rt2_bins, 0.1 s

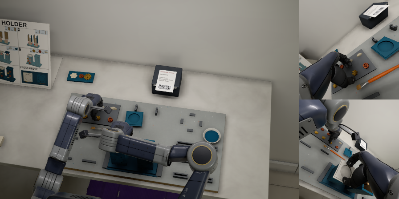R 510 49 162, 1 0 -100, 100 0 1, 42, tips 14 18 124, 23 75 125, 6 75 125, -10 40 66, -22 39 60. L 679 185 68, 0 -1 -100, -100 0 0, 35, tips 15 -22 124, 24 -71 125, 6 -72 125, -10 -41 66, -22 -39 60. Base. Camera -309 -246 1621, 57 12 -81, 18 -98 -2

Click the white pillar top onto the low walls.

0 128 128 127 128 128 128 141 128 128 128 128 128 128 128 128 128 128 128 128 128 128 128 128 128 128 128 128 128 163 128 128 128 128 128 128 128 128 128 128 128 128 128 128 128 128 128 128
